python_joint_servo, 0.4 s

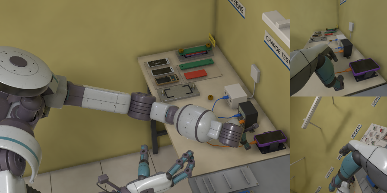R joints 46 56 16 129 -100 40 -90, 636 -288 502, 30 95 8, 95 -31 5, 119, tips 21 -14 152, 30 130 154, 6 130 155. L joints 96 13 -58 61 8 -115 141, 961 192 80, 45 19 -87, 31 -95 -5, 38, tips 21 -18 142, 23 -98 144, 9 -54 93. Torso joints 390. Base. Camera 668 -1231 1483, -7 78 -63, 100 3 -7
right.servo_j([0.796, 0.972, 0.285, 2.260, -1.738, 0.694, -1.569])
right.gripper.move(0.119)
right.move_thumb(0.021, -0.014, 0.152)
right.move_index(0.030, 0.130, 0.154)
right.move_middle(0.006, 0.130, 0.155)
left.servo_j([1.669, 0.220, -1.005, 1.070, 0.138, -2.003, 2.464])
left.gripper.move(0.038)
left.move_thumb(0.021, -0.018, 0.142)
left.move_index(0.023, -0.098, 0.144)
left.move_middle(0.009, -0.054, 0.093)
torso.move(0.390)
base.move(0.000, 0.000, 0.000)

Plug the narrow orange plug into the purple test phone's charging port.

right.servo_j([0.797, 0.973, 0.287, 2.261, -1.738, 0.695, -1.567])
left.servo_j([1.915, 0.354, -1.462, 1.249, 0.667, -2.018, 2.767])
left.move_thumb(0.021, -0.018, 0.144)
